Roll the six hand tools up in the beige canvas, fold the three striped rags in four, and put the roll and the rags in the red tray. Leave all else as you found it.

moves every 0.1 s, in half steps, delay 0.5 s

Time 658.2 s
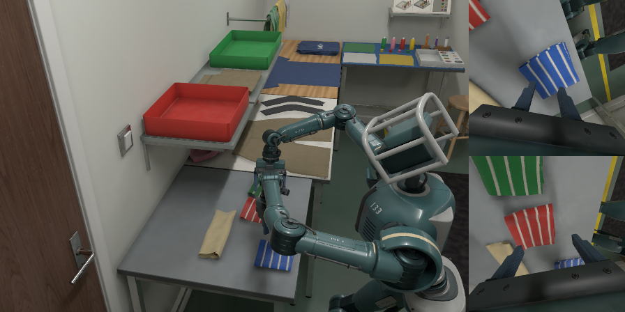C531 R525750603495596474599500483095e600685636 L523753539502599486559488420043e528695473

R494504479 L490498485504464502500
R496504479498502502500 L490500485500464500503
R496504481498502502500 L490502485500464500500
R494502481498502500500 L490502483500462500503
R494502481498502500500 L490500483500462500500
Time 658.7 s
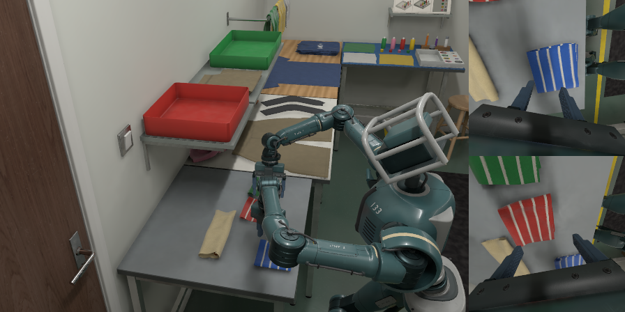C531 R524751598495596471598500481098e598685635 L520751535500600499582499443053e527694462

R494504481496502500500 L490500485500464500503
R496504481 L492502485500464500500
R494504481498502502500 L492502485500464500503e502492486
R494504479498502502500 L490500485500464500500
R496504479498502500503 L490500485500462500503
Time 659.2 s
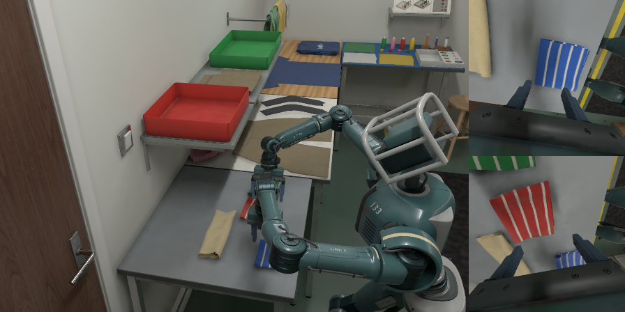C531 R522752592493595470598500479098e595685634 L517751530500600500597500475059e527694456

R496504479498502500500 L490502483500462500500
R494504481 L490502483500464500504
R494504483 L490500485500464500500
R496504483 L492500485500464500503
R496504481 L492502485500462502500
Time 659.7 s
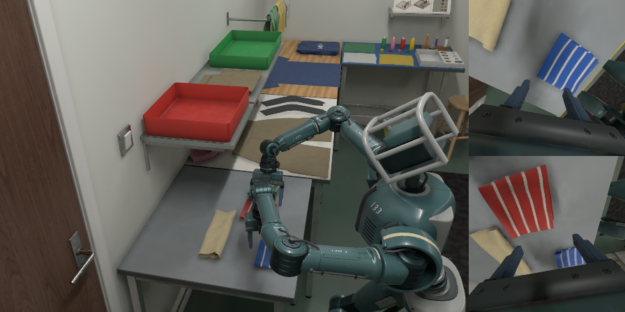C531 R521753587492594467597500478098e593685633 L515751526500600500599500511068e527692453

R496502481 L491502487500466500500
R497502490 L493500491500480500500
hold
hold
hold
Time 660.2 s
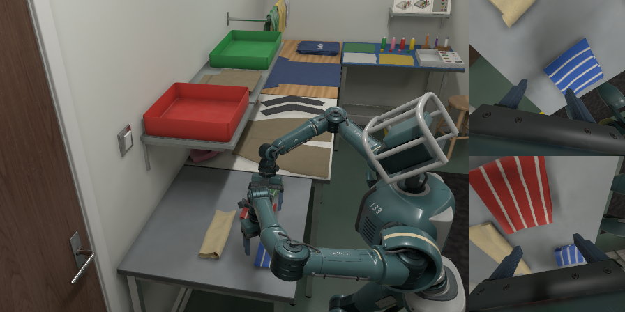C531 R519754582492594467597500477101e590685631 L512751522500600500589500545075e527692449

R497500492 L497502494500484500503
R496502483 L493502487500468500506
R494504479 L491502487500464500500
R494504479e487492488 L491502491500462500500
R494502481 L493502493500462498500
R496502483 L495504495500464498505
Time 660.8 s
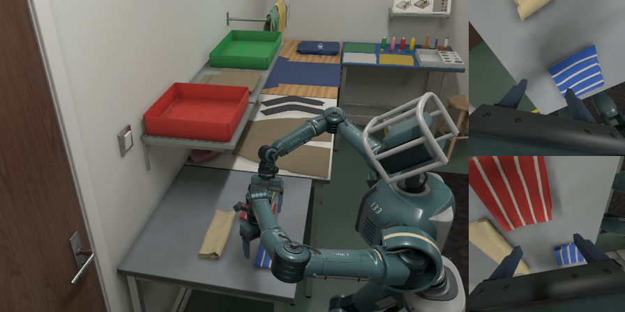C531 R519754580492594467597500477101e589685630 L511752520500600500583500556075e528692447

R496504481 L496506498498464498500
R494504481 L496504500498462498500
R494504479 L496504500500462498500e502490502
R494504479500500500503 L496504498500464498505
R496502481 L494504497500464500500
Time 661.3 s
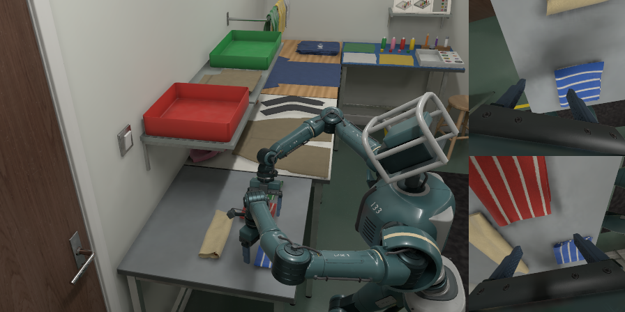C531 R518755575492594467597500477101e586684627 L509752517500600500560500580081e528692445

R496502483 L494504499500464498500
R496504483 L494504497500464498500
R494504481 L496504498498462498505
R494504479 L496504498498462498500
R494504479 L496504500500464498500
